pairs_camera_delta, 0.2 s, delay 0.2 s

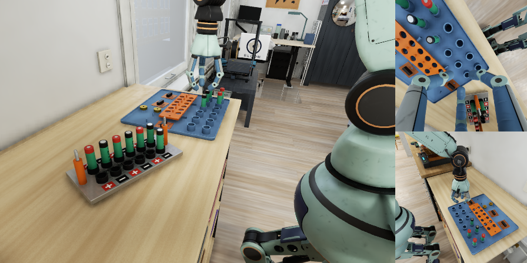R 16 -147 701, -6 88 48, 12 48 -87, 33, tips 0 -24 146, 22 13 146, -22 12 147. Base. Camera 353, 6 -87 -49

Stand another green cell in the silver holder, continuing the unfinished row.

position x=+46 y=-34 z=+84 rotation rx=+0.3 ry=+3.3 rz=+1.8 grip=+1 thumb thumb_x=+0 thumb_y=+0 thumb_z=+0 index index_x=+0 index_y=+0 index_z=+0 middle middle_x=+0 middle_y=+0 middle_z=+0
